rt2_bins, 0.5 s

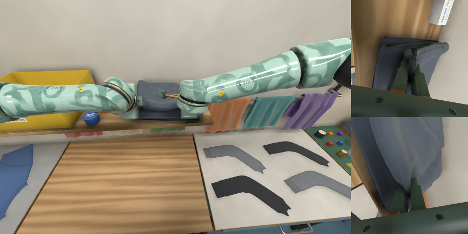R 537 -36 510, 75 4 -66, 66 2 75, 7. L 536 149 510, 75 2 -66, 66 2 75, 8. Base. Head 0 42. Camera 103 0 832, 74 0 -67, 0 -100 0

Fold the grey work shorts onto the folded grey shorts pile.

0 124 126 125 127 128 128 245 124 127 125 128 128 128 242 128 128 128 128 128
